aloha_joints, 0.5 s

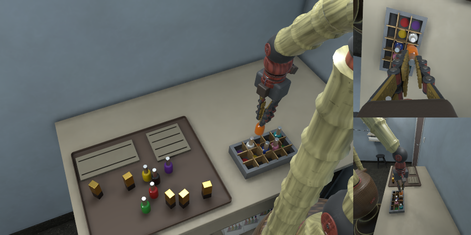R joints -10 -1 32 110 1 39 -118, 464 80 185, -1 1 -100, 80 60 0, 12. Torso joints 254. Base. Camera -233 344 1011, 65 2 -76, -1 -100 -3
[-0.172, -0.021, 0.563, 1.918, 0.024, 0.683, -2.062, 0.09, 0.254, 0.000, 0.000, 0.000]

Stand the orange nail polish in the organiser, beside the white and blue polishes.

[-0.149, 0.016, 0.605, 1.919, 0.013, 0.597, -2.069, 0.06, 0.254, 0.000, 0.000, 0.000]
